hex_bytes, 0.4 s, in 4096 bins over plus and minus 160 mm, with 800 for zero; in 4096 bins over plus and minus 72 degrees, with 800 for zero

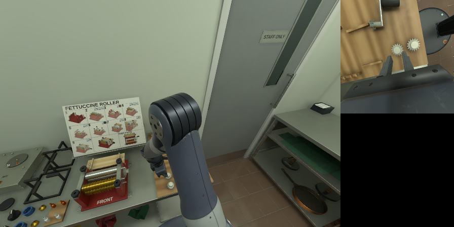R -30 679 365, 27 96 7, 26 0 -97, 29. Base. Camera 749, 0 59 81, 100 0 0

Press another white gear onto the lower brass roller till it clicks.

82180587E80C850804BC7800800800
